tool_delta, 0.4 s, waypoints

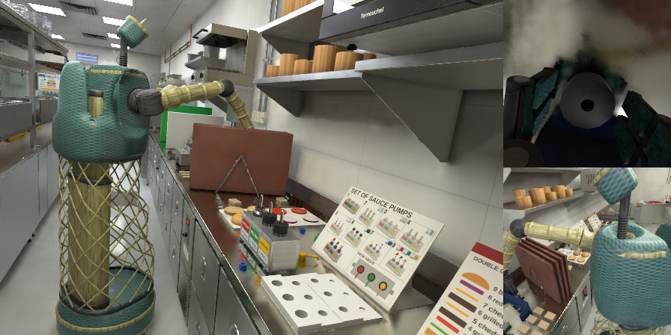R 71 514 2299, -1 100 0, -95 -1 -32, 74. Base. Camera 544, 2 19 98, 99 -11 0

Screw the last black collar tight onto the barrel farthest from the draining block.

R501500503501499501500 B500500500
